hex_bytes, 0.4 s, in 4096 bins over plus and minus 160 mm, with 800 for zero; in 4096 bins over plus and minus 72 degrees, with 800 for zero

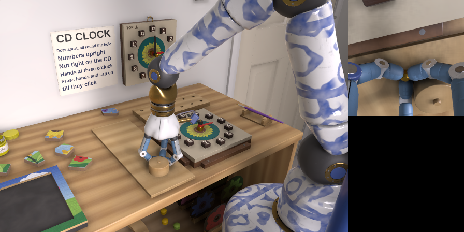R -20 482 664, -1 100 0, -13 0 -99, 7, tips 0 -12 131, 10 5 131, -10 5 132. Base. Camera 489, 1 46 89, 100 -3 0

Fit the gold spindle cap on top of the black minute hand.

8007FF7BA800800800FFF800800800800800800800800800800800800
